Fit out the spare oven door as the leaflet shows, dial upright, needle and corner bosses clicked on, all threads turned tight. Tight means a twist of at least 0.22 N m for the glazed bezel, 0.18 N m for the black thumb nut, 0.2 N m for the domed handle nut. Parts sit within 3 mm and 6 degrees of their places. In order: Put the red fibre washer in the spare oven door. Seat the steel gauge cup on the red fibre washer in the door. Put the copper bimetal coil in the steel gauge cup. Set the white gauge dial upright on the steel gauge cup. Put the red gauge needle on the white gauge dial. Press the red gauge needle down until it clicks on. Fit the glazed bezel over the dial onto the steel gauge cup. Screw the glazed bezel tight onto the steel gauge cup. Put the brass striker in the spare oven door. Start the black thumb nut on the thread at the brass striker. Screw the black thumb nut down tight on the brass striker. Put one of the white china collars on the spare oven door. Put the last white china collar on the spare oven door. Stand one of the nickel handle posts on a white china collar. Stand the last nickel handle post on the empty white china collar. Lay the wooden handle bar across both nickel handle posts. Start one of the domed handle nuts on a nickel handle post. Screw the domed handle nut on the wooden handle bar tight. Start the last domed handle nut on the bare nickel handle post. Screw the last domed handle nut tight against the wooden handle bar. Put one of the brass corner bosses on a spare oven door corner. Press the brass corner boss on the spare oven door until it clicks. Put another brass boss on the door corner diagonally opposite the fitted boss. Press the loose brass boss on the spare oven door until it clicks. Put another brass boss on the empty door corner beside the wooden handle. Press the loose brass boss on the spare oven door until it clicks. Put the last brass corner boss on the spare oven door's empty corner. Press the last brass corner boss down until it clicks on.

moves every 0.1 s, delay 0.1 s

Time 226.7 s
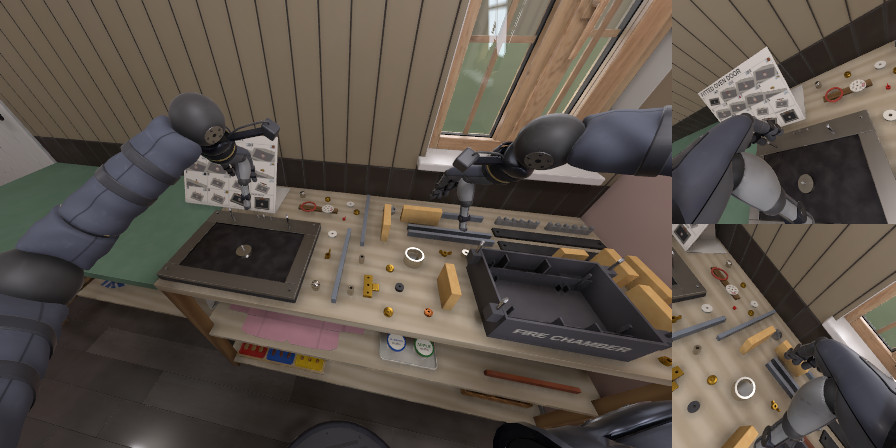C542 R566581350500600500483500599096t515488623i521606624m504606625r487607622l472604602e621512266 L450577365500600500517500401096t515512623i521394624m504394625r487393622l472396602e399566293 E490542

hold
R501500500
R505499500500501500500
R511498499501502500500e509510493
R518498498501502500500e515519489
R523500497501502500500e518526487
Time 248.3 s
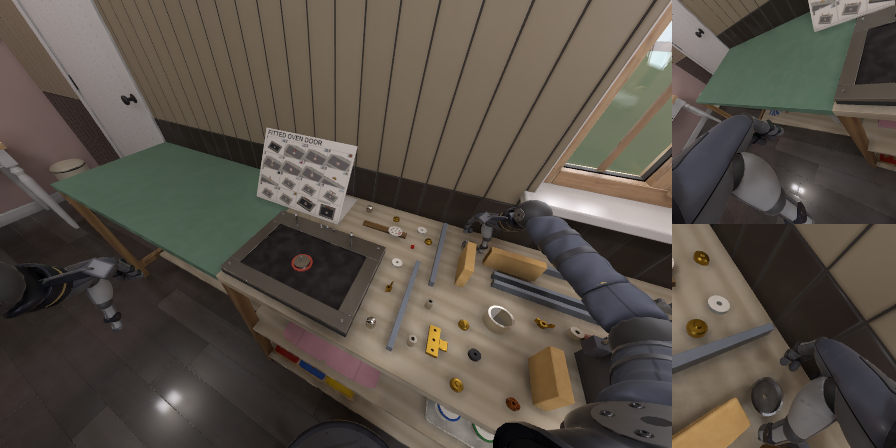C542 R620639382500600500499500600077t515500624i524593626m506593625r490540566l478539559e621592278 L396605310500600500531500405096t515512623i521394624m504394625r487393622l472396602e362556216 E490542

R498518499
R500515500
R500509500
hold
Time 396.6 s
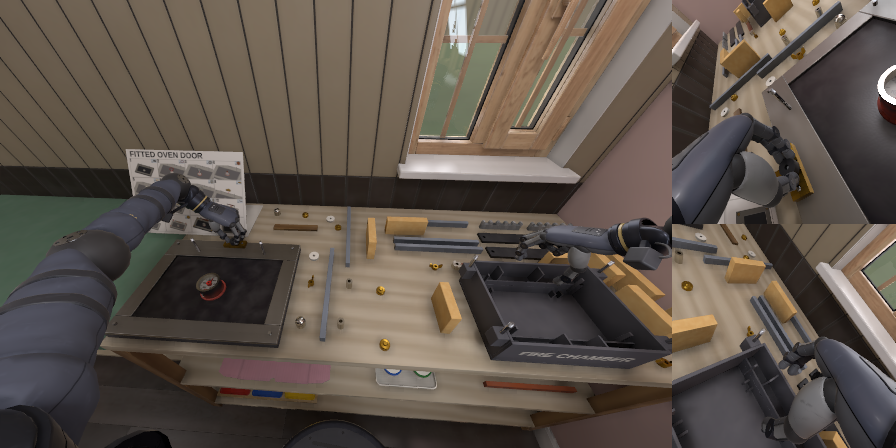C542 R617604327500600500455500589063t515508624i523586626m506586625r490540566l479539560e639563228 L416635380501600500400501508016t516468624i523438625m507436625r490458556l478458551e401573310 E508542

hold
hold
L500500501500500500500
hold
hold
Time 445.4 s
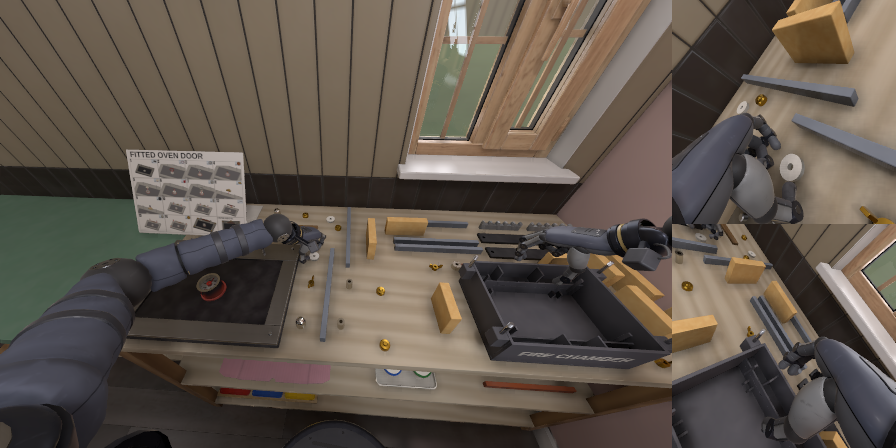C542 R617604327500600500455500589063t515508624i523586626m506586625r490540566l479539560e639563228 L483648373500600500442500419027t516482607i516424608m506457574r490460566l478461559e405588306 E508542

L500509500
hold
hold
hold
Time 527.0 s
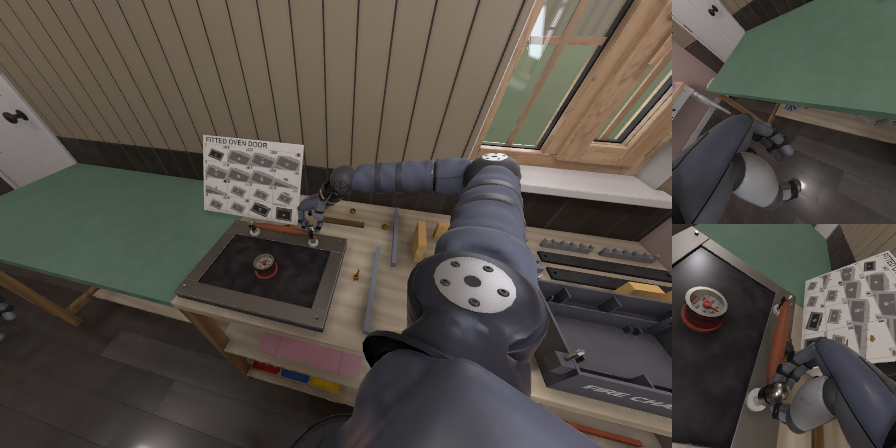C542 R482624382500600500413500548017t513528624i525561626m506560625r490543556l478542551e577558345 L335612300500600500560500420030t515476625i524431625m506431626r490460566l479461560e382574207 E449542

R500501500500540499500
R500501500500543499500e480502512
R500501500500548499500
R500501500500553499500
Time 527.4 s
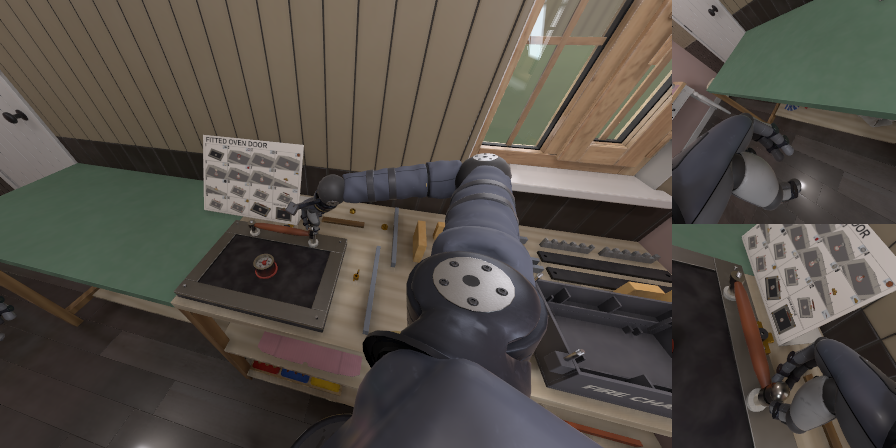C542 R482625382500600499453500588017t513528624i525561626m506560625r490543556l478542551e573559347 L335612300500600500560500420030t515476625i524431625m506431626r490460566l479461560e382574207 E449542

R500501500501556499500
R500501500500556499500
R500501500500556499500e451509512
R500501499500555498500
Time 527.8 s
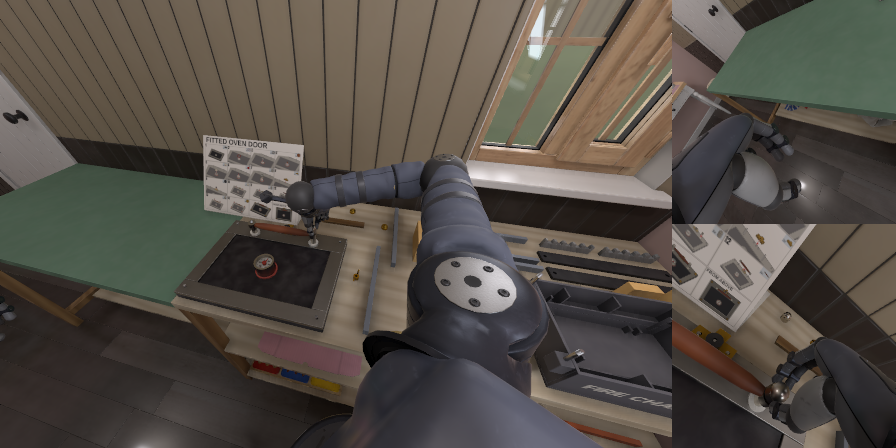C542 R483625382499600500530500595017t513528624i524560626m506560625r490543556l478542551e556563354 L335612300500600500560500420030t515476625i524431625m506431626r490460566l479461560e382574207 E449542

R499500499500538498500t507522493
R499501500499516499500
hold
hold
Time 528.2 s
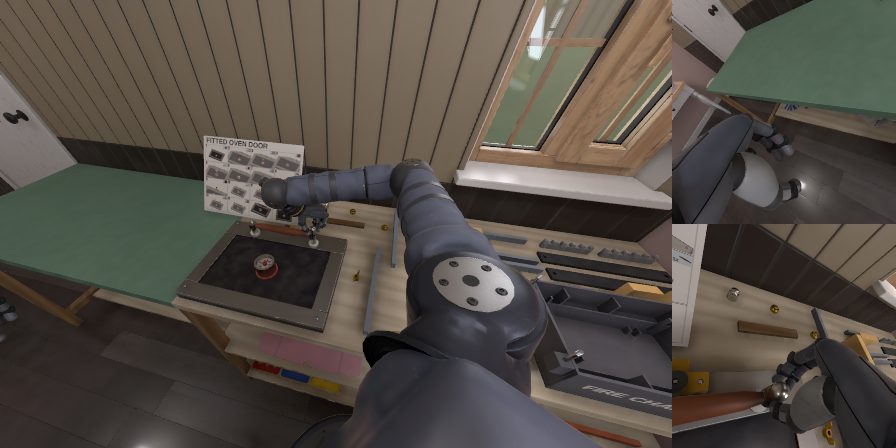C542 R483625382500600501574500567017t513528624i524560626m506560625r490543556l478542551e544566356 L336613300500600500560500420030t515476625i524431625m506431626r490460566l479461560e382574207 E449542

R500500500500500500500
hold
hold
hold
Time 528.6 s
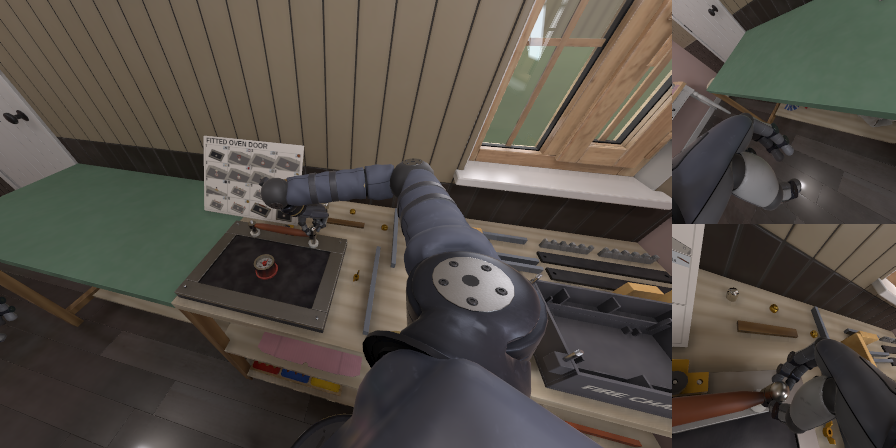C542 R483625382499600501575500566017t514528624i524561626m506560625r490543556l478542551e544566356 L335613300500600500560500420030t515476625i524431625m506431626r490460566l479461560e382574207 E449542

Rt505521494m500494498
Rt503510498i498494498m500497499
Rt500499500i500501500m500500499
Rt500498500i500502500m500501500
Rt500498500i500503500m500503500
Rt501497500i500503500m500504500
Rt501493500i500509500m500511500r500499502l500499502
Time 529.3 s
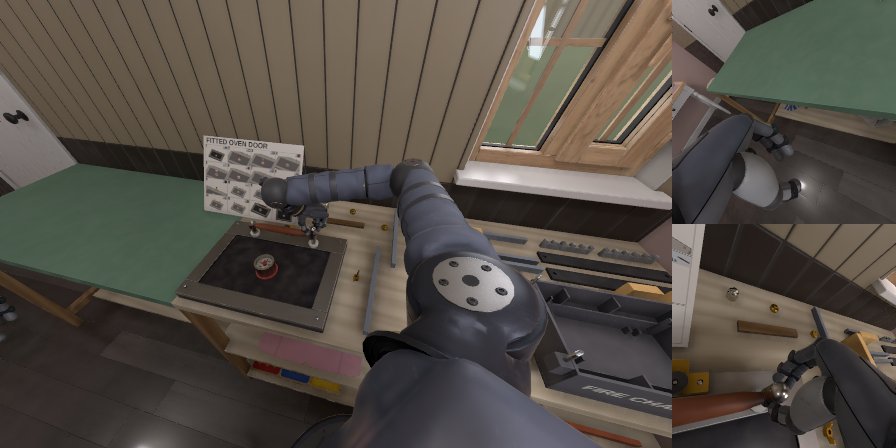C542 R483625382499600501575500566023t514525625i524564626m506562626r490543556l478542551e544566356 L336613300500600500560500420030t515476625i524431625m506431626r490460566l479461560e382574207 E449542

R500500500t501494500m500509500r500499504l500499503
Rt501499500r500497505l501498506
Rm500501500r500499506
Ri499500500r500500504l500500503
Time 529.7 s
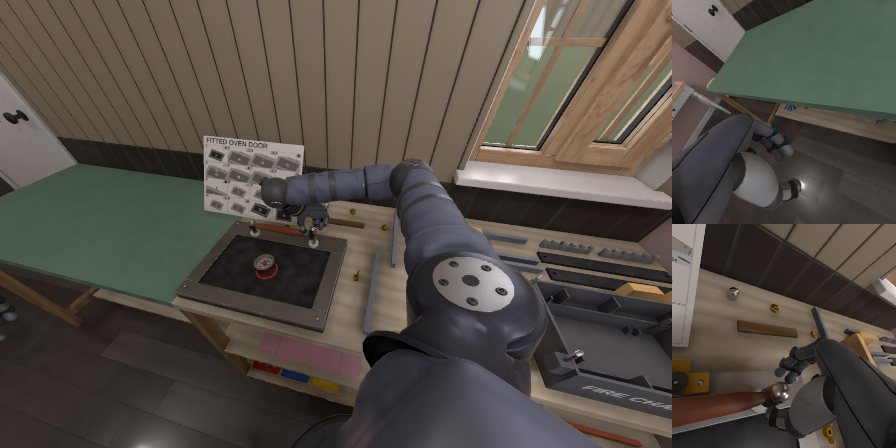C542 R483625382499600501575500566037t515520625i524572626m506572625r490541560l478540554e543566356 L336613300500600500560500420030t515476625i524431625m506431626r490460566l479461560e382574207 E449542

R500500500499487499500t500501500i499499499r500500504l500500502
R500501501499467499500r500500502l500500502
R500500501500453500500r500500502l501499502
R500500501500449500500r500500501
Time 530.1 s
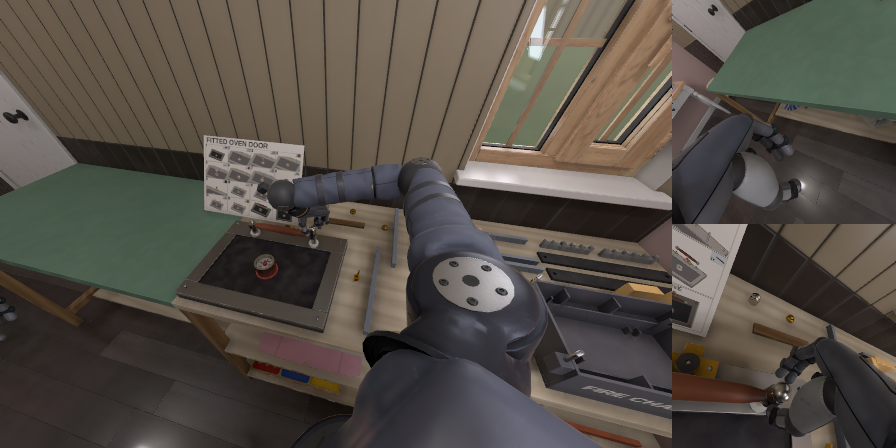C542 R483626382500600500551500586034t515522625i523571625m506571625r490540565l478539559e548565356 L336613299500600500560500420030t515476625i524431625m506431626r490460566l479461560e383574207 E449542

R500500500500449500500
R500500500500449501500
R499499500500448501500
R499499500499448501500
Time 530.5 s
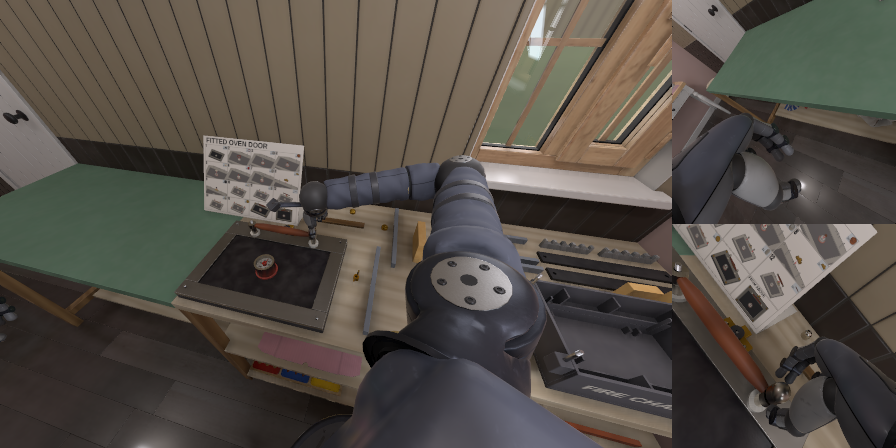C542 R483626382501600500477500597034t515522625i523571625m506571625r490540566l479539559e566562351 L336613300500600500560500420030t515476625i524431625m506431626r490460566l479461560e382574207 E449542

R500499500500453501500
R500499501500460501500
R499500500499464501500
R499500500499465501500
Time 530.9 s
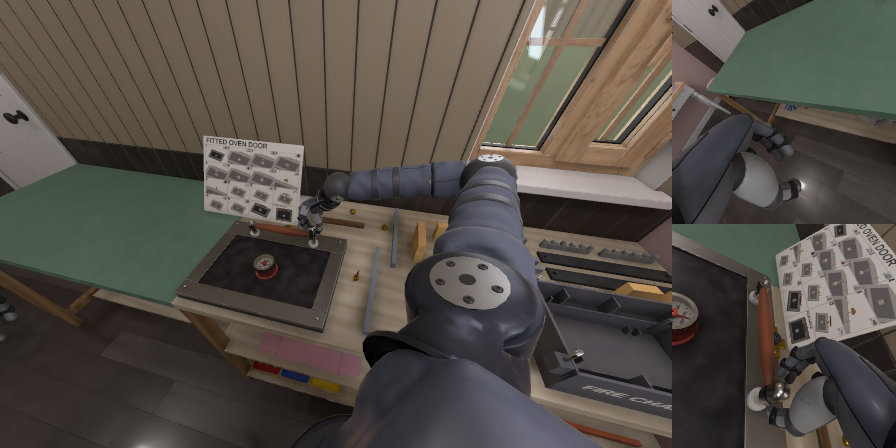C542 R482626382501600500422501563034t515522625i523571625m506571625r490540566l479539559e576559345 L335613300500600500560500420030t515476625i524431625m506431626r490460566l479461560e382574207 E449542

R500499501500465501500
R500499501501465500500
R499500499500464500500
R499500499500462501500e484501510
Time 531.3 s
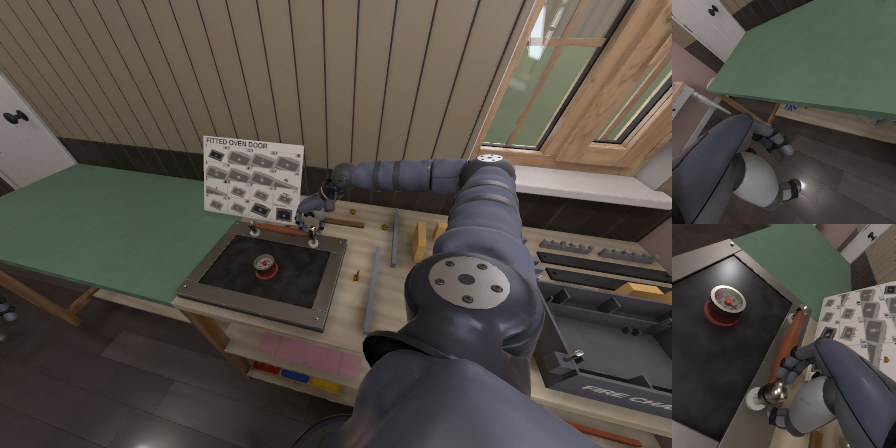C542 R482625382501600500401501517034t515522625i523571625m506571625r490540566l479539559e576559346 L335613300500600500560500420030t515476625i524431625m506431626r490460566l479461560e382574207 E449542

R499500499500460501500
R499499499500455500500
R499500498499450500500
R499500498499448500500
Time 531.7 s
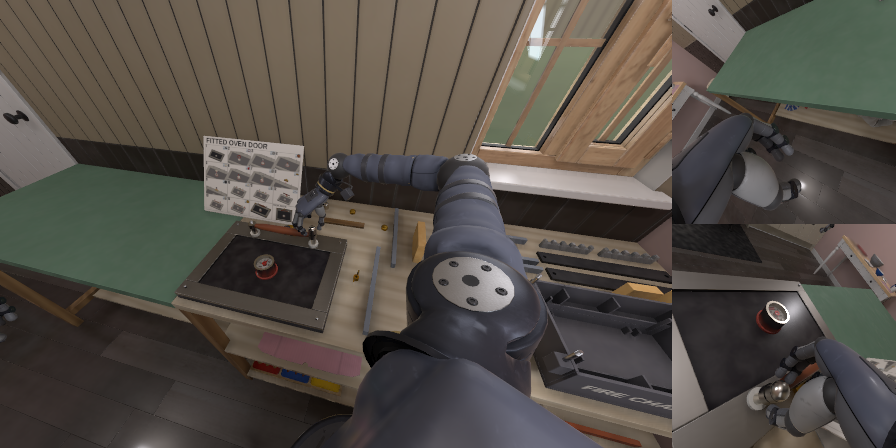C542 R482626382500600500410500456034t515522625i523571625m506571625r490540566l479539559e567561350 L335613300500600500560500420030t515476625i524431625m506431626r490460566l479461560e382574207 E449542

R500500498500448500500e452506514
R500500499500449500500
R501499499500449500500
R501500499500448499500
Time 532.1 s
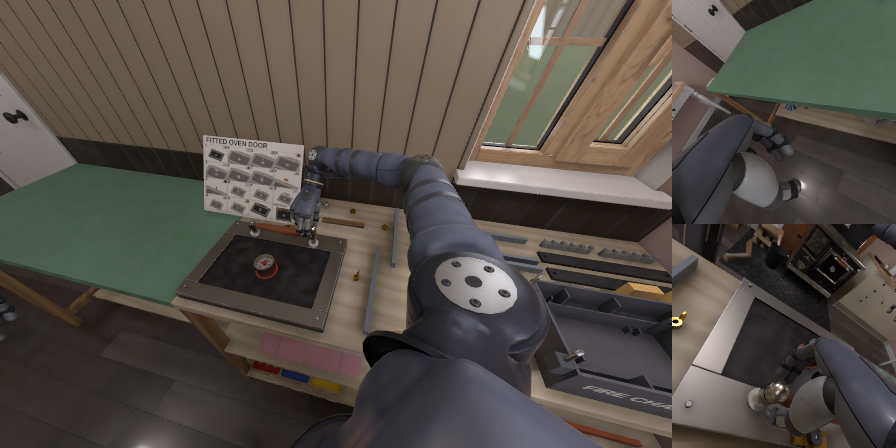C542 R482625381499600500465499406034t515522625i523571625m506571625r490540566l479539559e548564356 L336613299500600500560500420030t515476625i524431625m506431626r490460566l479461560e382574207 E449542

R501500500501453499500e462499502
R500500500501472499500
R501500500501490499500
hold
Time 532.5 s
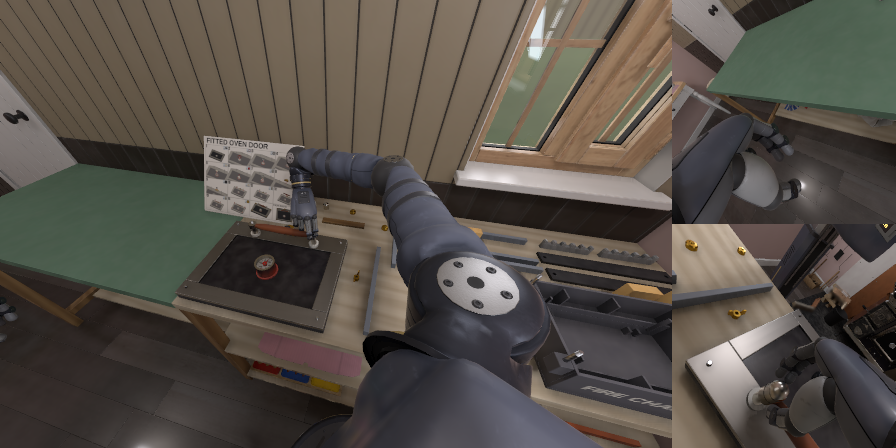C542 R482626381500600500518500402034t515522625i523571625m506571625r490540566l479539559e533565357 L336613300500600500560500420030t515476625i524431625m506431626r490460566l479461560e383574207 E449542

R501500500
hold
R500500501
R500500502
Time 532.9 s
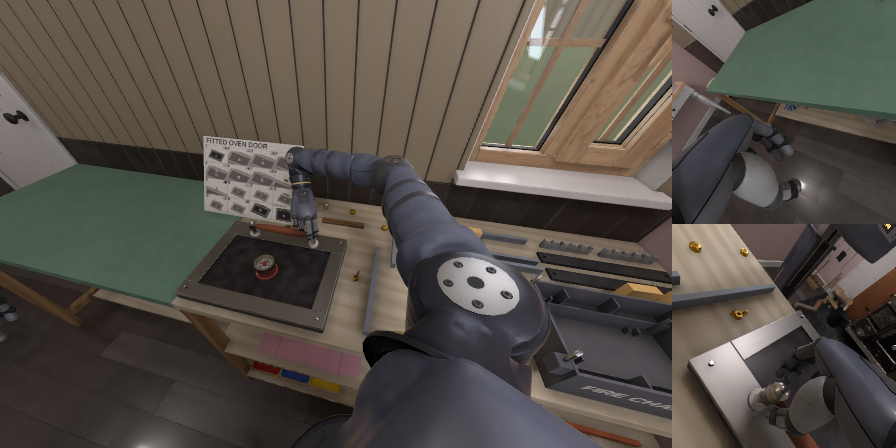C542 R482626381500600500519500402034t515522625i523571625m506571625r490540566l479539559e533565357 L336613299500600500560500420030t515476625i524431625m506431626r490460566l479461560e382574207 E449542

hold
hold
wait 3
R501500500
hold
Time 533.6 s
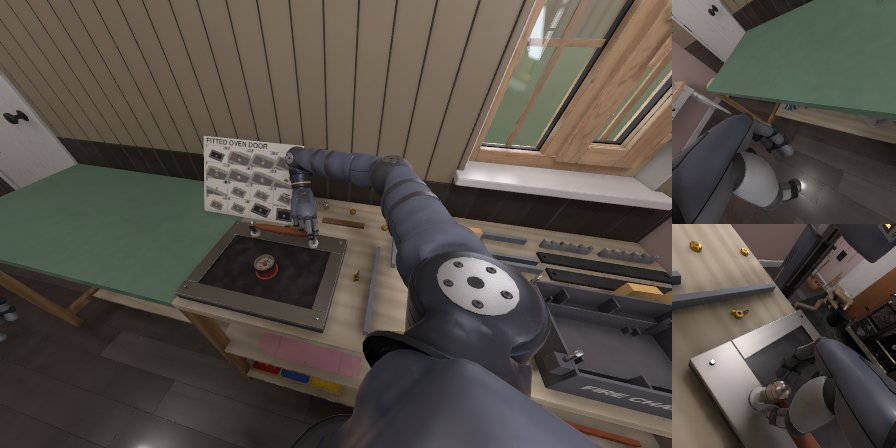C542 R482626382500600500518500402034t515522625i523571625m506571625r490540566l479539559e532565357 L336613300500600500560500420030t515476625i524431625m506431626r490460566l479461560e382574207 E449542

hold
Rt500501500m500499500
Rt500506500i500496500m500495500
hold
Rt500505500i500496500m500495500
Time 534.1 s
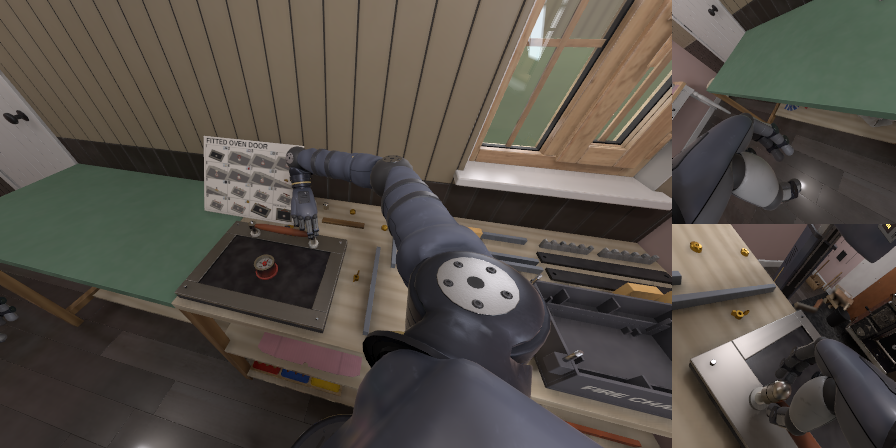C542 R482626382500600500518500402029t515525625i523569625m506569626r490540566l479539559e533565357 L336613300500600500560500420030t515476625i524431625m506431626r490460566l479461560e382574207 E449542

Rt500505500i500496500m500495500
Rt500505500i500496500m500495500
Rt500502500i500496500m500494500
Rt501508497i500497499m500496498
Rt502522492i499491497m500490495r500500497l500501498
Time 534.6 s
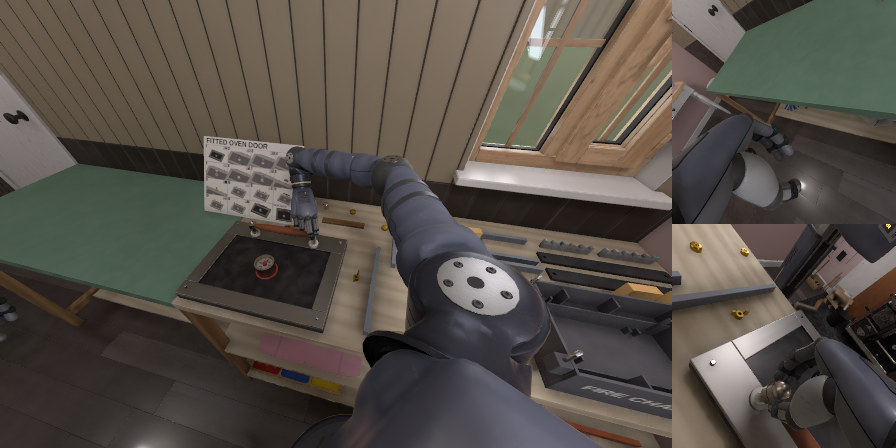C542 R482626382500600500518500402020t515529625i524565626m506563626r490540566l479539559e533565357 L336613300500600500560500420030t515476625i524431625m506431626r490460566l479461560e382574207 E449542

Rt504534485i498485495m500485492l501500497
Rt504534485i498484494m499484492r500500497l501500497
R501499499500513500500t504534485i497483494m499483492r500500497l501501498
R501500499500534500500l501500498
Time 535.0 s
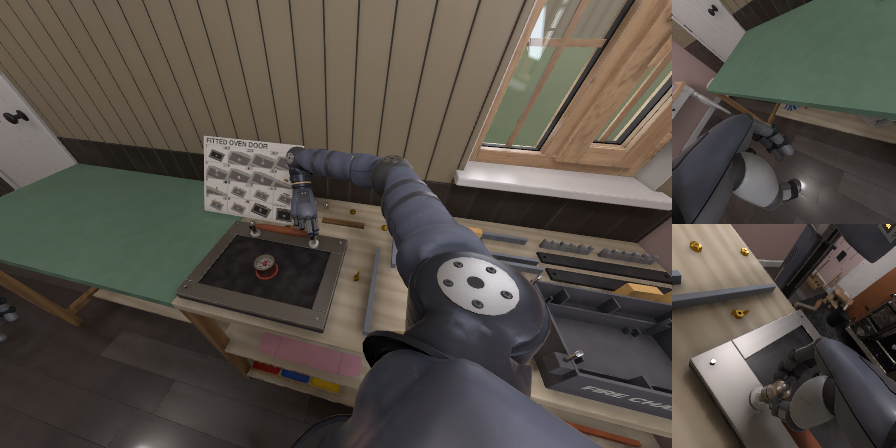C542 R482626382500600500517500401016t515531624i524564625m505562625r490540563l479539556e533565357 L336613299500600500560500420030t515476625i524431625m506431626r490460566l479461560e382574207 E449542

R501500499500547500500i497483494r500500497l500500498e540498497
R501500499500551500500l500500498
R501500499500552500500t505534484r500501497l500500498
R501500499500553500500
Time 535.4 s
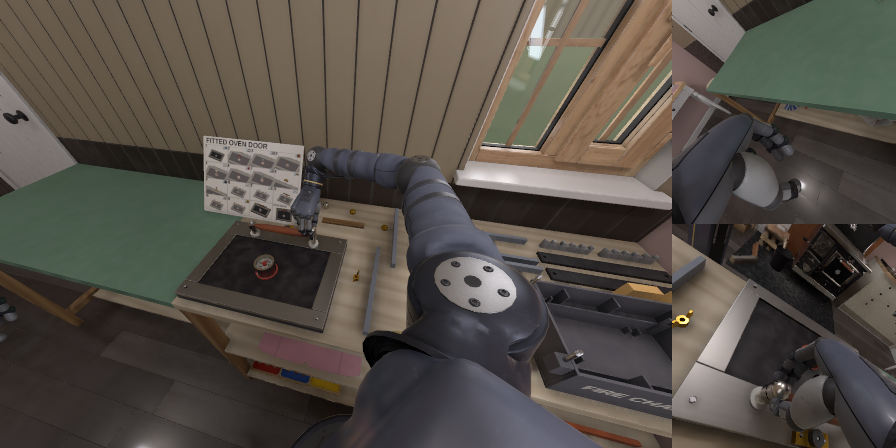C542 R482626382501600500451500413016t514531624i524564625m506562625r490540559l479540554e547564356 L336613299500600500560500420030t515476625i524431625m506431626r490460566l479461560e382574207 E449542

R501500499500553500500r500501498l500501498
R500500499500552500500
R500500499501548501500
R500500499501543501500t506534484r500501499l500501499
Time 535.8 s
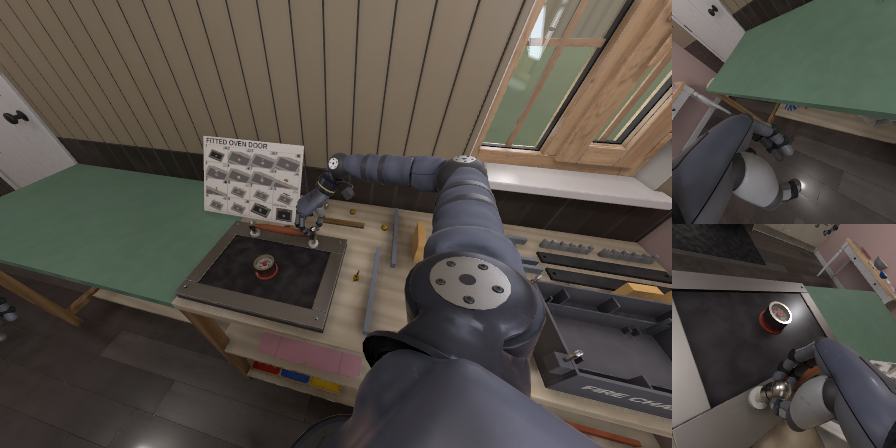C542 R482626382501600500404501471016t514531624i524564625m506562625r490541557l478541552e566562350 L335613300500600500560500420030t515476625i524431625m506431626r490460566l479461560e382574207 E449542

R500500499500540500500
R500500499500537500500
R499500499500534500500r499501499
R499500499500533500500
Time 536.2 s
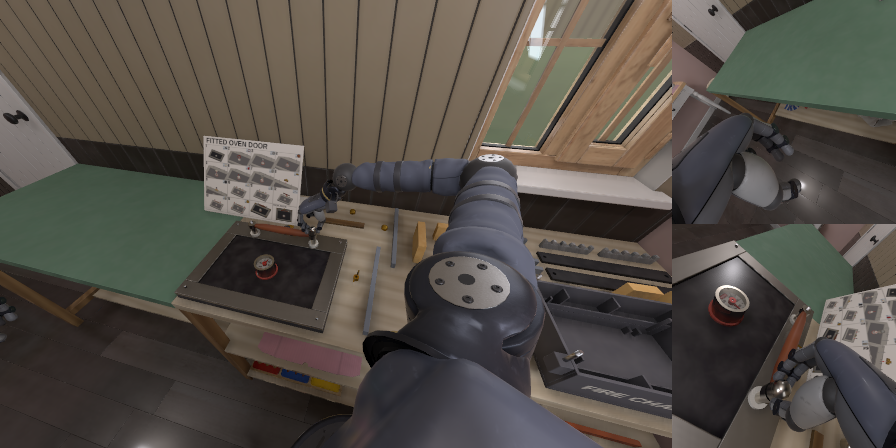C542 R483626382500600500404500527016t514531624i524564625m506562625r490542556l478541551e576559345 L336613300500600500560500420030t515476625i524431625m506431626r490460566l479461560e382574207 E449542

R499500499500534500500
R499500499500536500500
R498500499500537500500
R498500499500542500500e482503511
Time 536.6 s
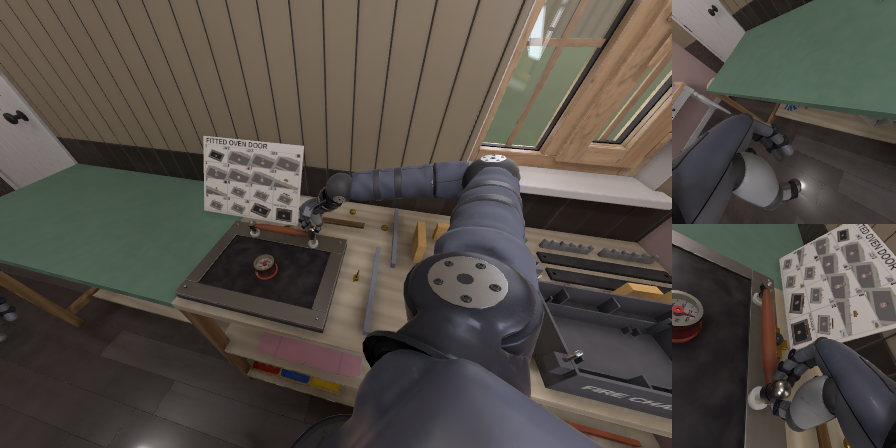C542 R483626382500600500424500565016t514531624i524564625m506562625r490543556l478542551e577559345 L335613300500600500560500420030t515476625i524431625m506431626r490460566l479461560e382574207 E449542

R498500500500548500500
R498500500500551499500
R498500500500552499500t507534484i497483493e457508518
R498500501500552499500
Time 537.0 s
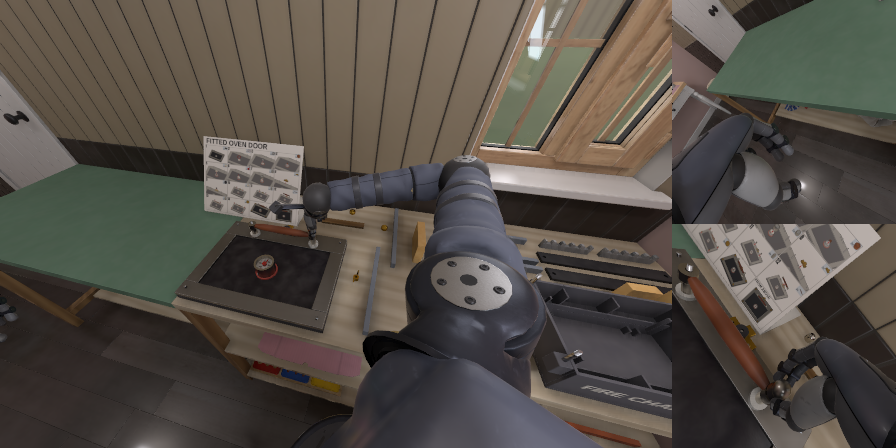C542 R482626381499600500491500600016t514531624i524564625m506562625r490543556l478542551e567562350 L335613300500600500560500420030t515476625i524431625m506431626r490460566l479461560e382574207 E449542

R498500501500552499500
R499500501500553499500
R499500501499550499500
R499500501499533499500t508535484
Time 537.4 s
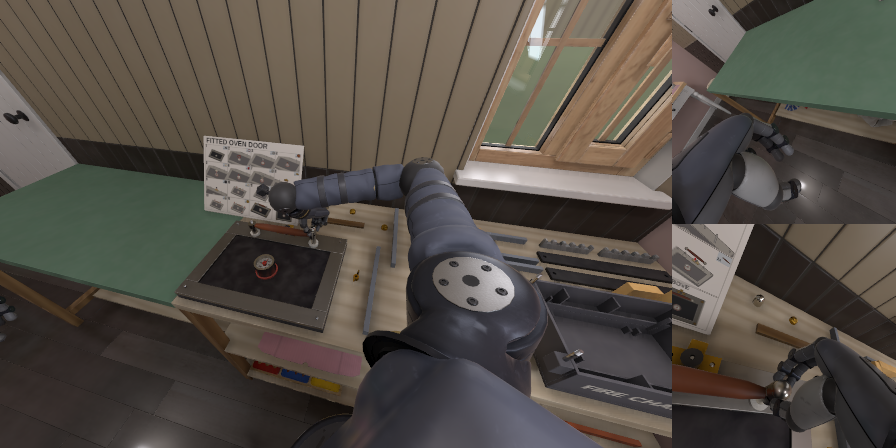C542 R482626382499600501555500584016t514531624i524563625m506562625r490543556l478542551e548565356 L335613300500600500560500420030t515476625i524431625m506431626r490460566l479461560e382574207 E449542

R499500501500514499500
R499499501500503500500e496497501
hold
hold
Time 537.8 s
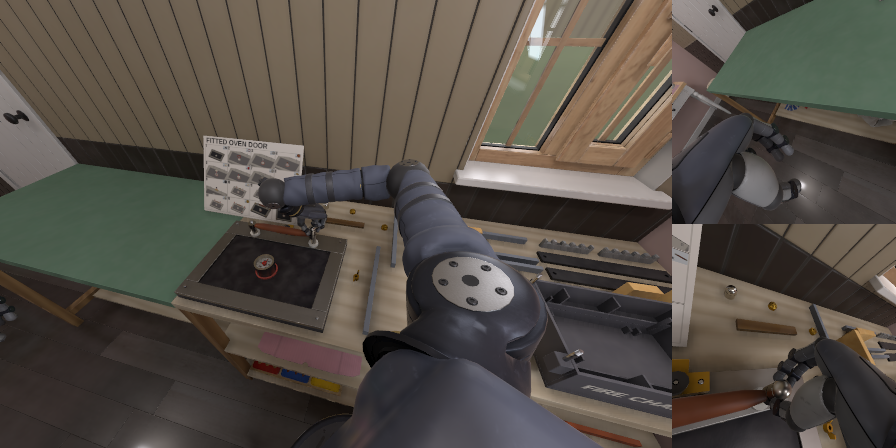C542 R482626382500600501577500564016t514531624i524563625m506562625r490543556l478542551e542567357 L335612300500600500560500420030t515476625i524431625m506431626r490460566l479461560e382574207 E449542

R500500500500500500500
hold
Rt509534484i496482493
R499500501
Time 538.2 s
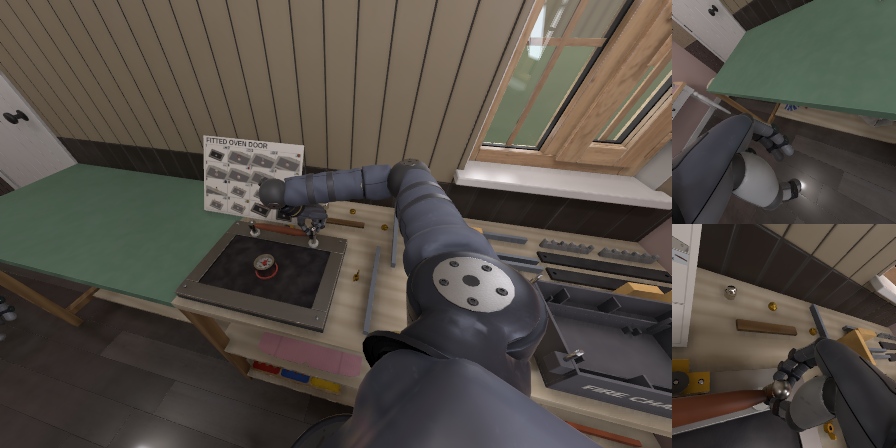C542 R482626381499600501577500564016t515531624i524564625m506562625r490543556l478542551e542566357 L336612300500600500560500420030t515476625i524431625m506431626r490460566l479461560e382574207 E449542

R500500500500500500500
hold
hold
Rt504535484m500486493
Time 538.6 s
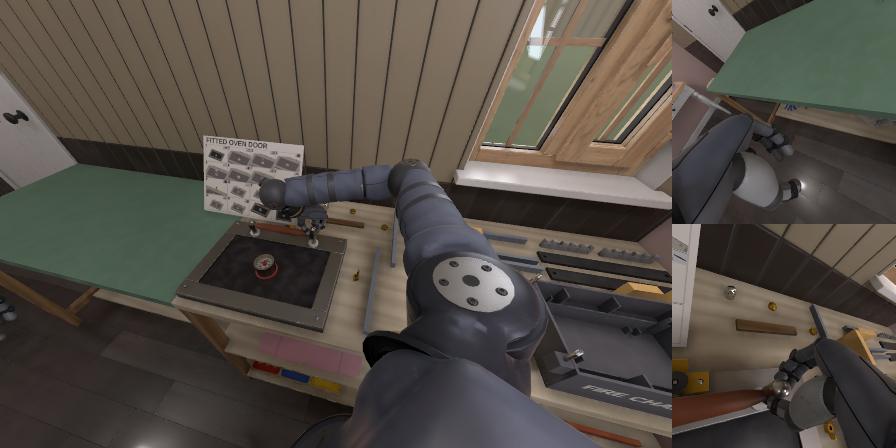C542 R482626381499600502577500564016t518531624i523564625m505561625r490543556l478542551e542566357 L335612300500600500560500420030t515476625i524431625m506431626r490460566l479461560e382574207 E449542

hold
Rt502518494i499490497m500493497
Rt501500500i500499500m500499500
Rt500498500i500501500m500501500
Rt500498500i500503500m500503500
Rt501497500i500504500m500504500
Rt500493500i500507500m500508500r500499502l500499501
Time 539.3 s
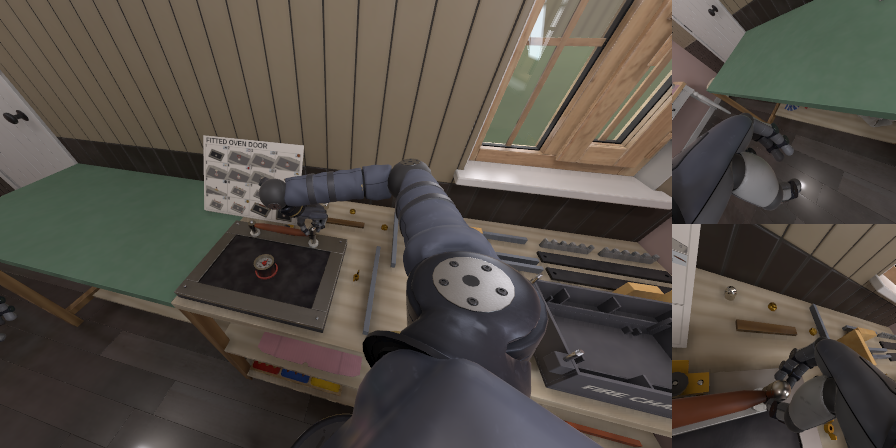C542 R482626381499600502577500564021t517528624i523567625m505563625r490543556l478542551e542566357 L335612300500600500560500420030t515476625i524431625m506431626r490460566l479461560e382574207 E449542

Rt499494500i500504500m501509500r501497503l501497503
Rt498496500i501501500m501506500r500498506l501498505
Rt498499500m501502500r500499504l501499503
Rr500500503l500500502
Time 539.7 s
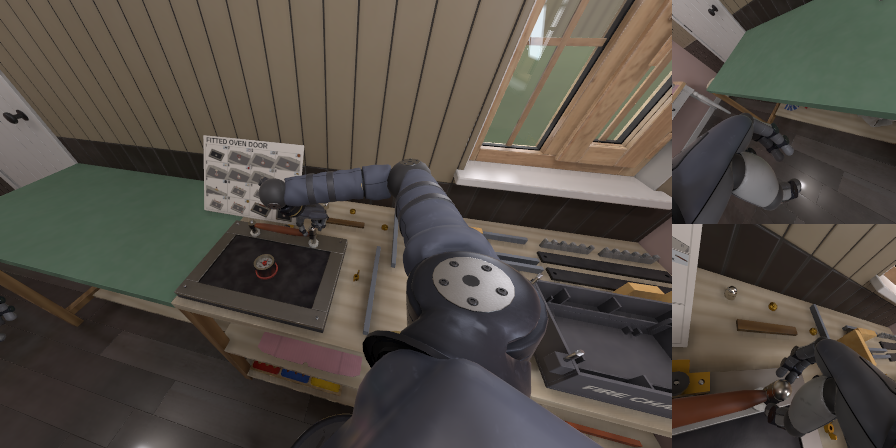C542 R482626381499600501577500564035t517522624i523572625m506572625r490540559l479539554e542566357 L336613300500600500560500420030t515476625i524431625m506431626r490460566l479461560e382574207 E449542

R500500500499488499500m500499500r500500502l500501503
R500500501499466499500r500500502
R500499501499450500500r500500502l500500503
R501499500499445500500r500500502
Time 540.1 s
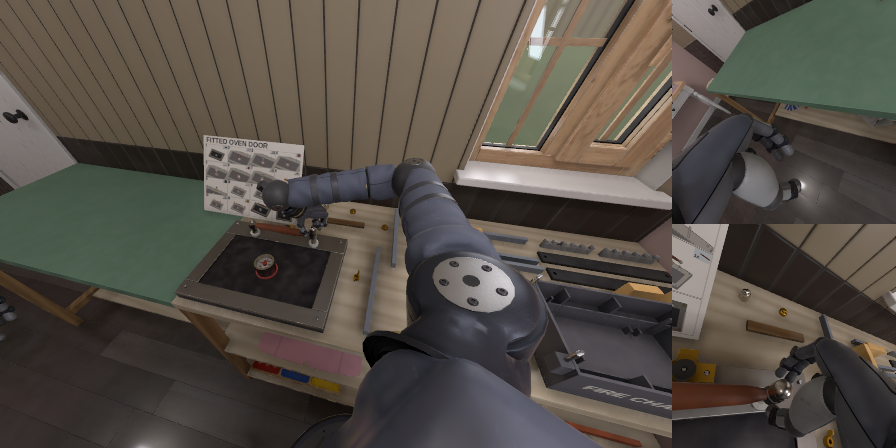C542 R482626381500600500560500580034t516522624i524571625m506571625r490540563l478540558e547565356 L336613299500600500560500420030t515476625i524431625m506431626r490460566l479461560e383574207 E449542

R502500499500444500500r500500502
R501500500500444501500r500500502l501500501
R500499500500446501500
R500499500500450501500
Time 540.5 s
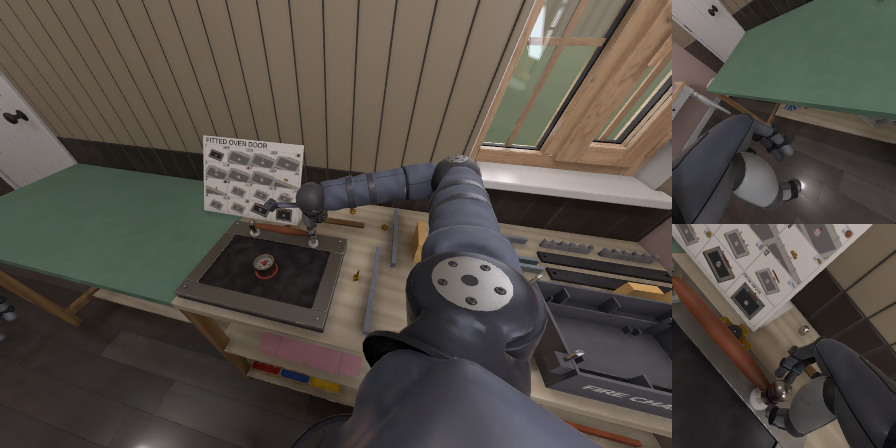C542 R482626381501600500483500599034t516522624i524571625m506571625r490540565l478539559e566562350 L336612300500600500560500420030t515476625i524431625m506431626r490460566l479461560e382574207 E449542

R501500499499454501500
R501500500499459501500
R500499501500464501500
R500499501500466501500
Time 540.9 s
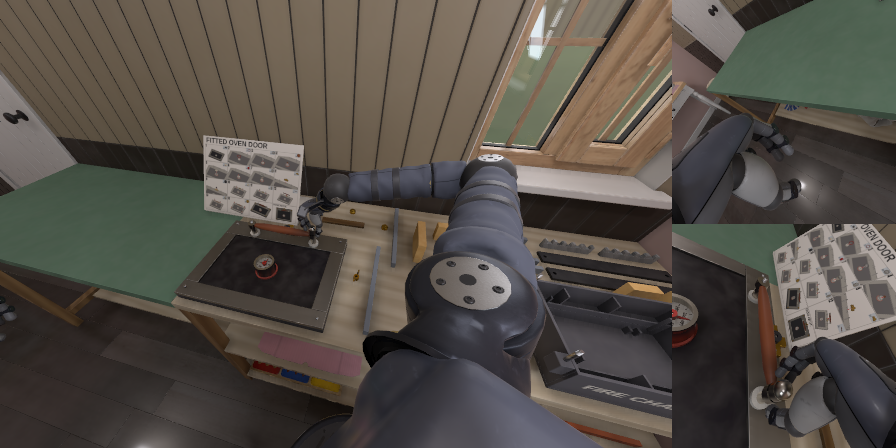C542 R482626381501600499424501565034t516522624i524571625m506571625r490540566l479539560e577559345 L335612300500600500560500420030t515476625i524431625m506431626r490460566l479461560e382574207 E449542

R501500501500467501500
R501500501500467500500
R500500501500466500500
R499500500500463500500e484502510
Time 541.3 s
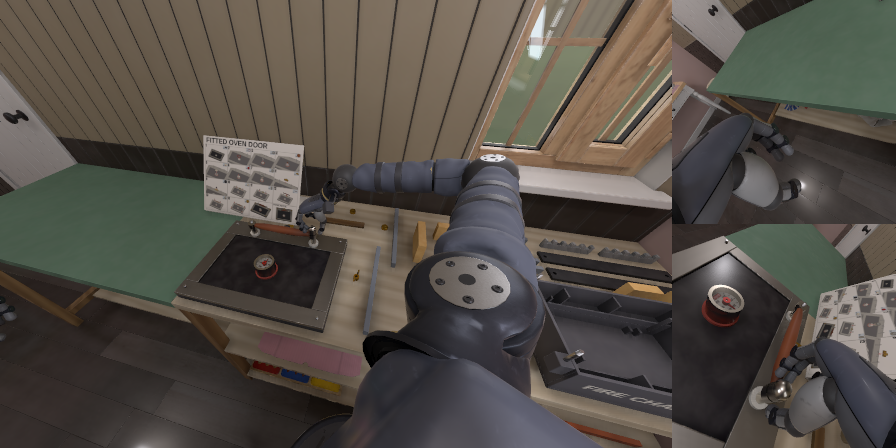C542 R483626382500600500404500528034t516522624i524571625m506571625r490540566l479539560e576559345 L336612300500600500560500420030t515476625i524431625m506431626r490460566l479461560e382574207 E449542

R499499499500458501500
R499498500500453501500
R500500500499449500500
R499501500499446500500e452506516
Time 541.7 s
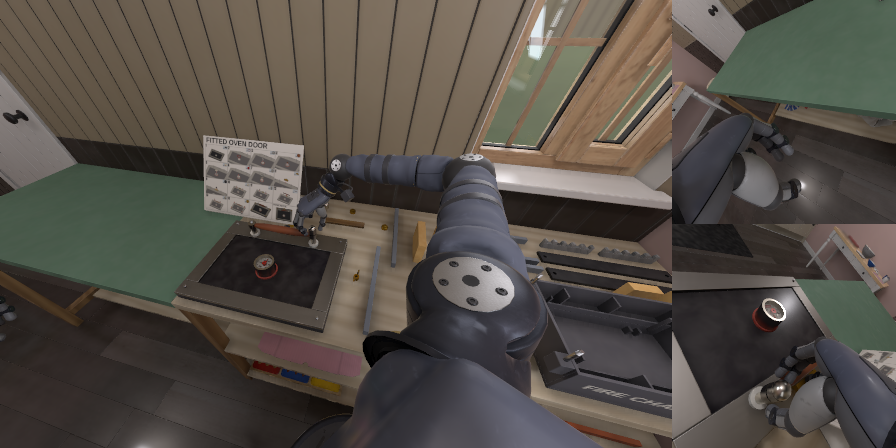C542 R483625382500600500407500462034t516522624i524571625m506571625r490540566l479539560e567561350 L336612300500600500560500420030t515476625i524431625m506431626r490460566l479461560e382574207 E449542

R499501499500444500500
R499499500500444500500
R500500500500444499500
R500500500500449499500
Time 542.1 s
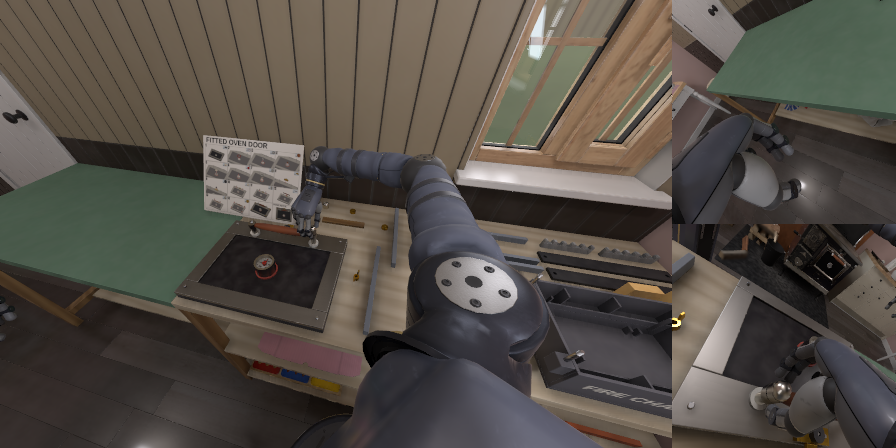C542 R482625382499600500463499407034t516522624i524571625m506571625r490540566l479539560e546564356 L336613299500600500560500420030t515476625i524431625m506431626r490460566l479461560e382574207 E449542

R500500500501469499500
R501500500501489499500
hold
hold
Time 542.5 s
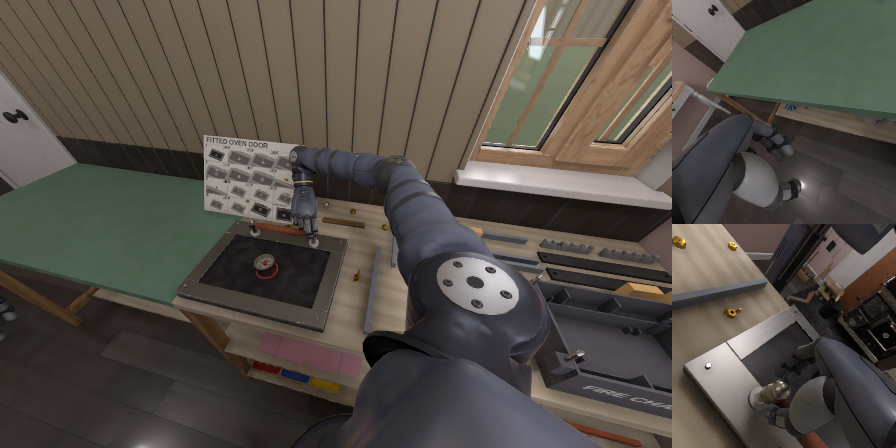C542 R482625382500600500510500401034t516522624i524571625m506571625r490540566l479539560e535565357 L336613300500600500560500420030t515476625i524431625m506431626r490460566l479461560e383574207 E449542

hold
hold
R499501500
hold
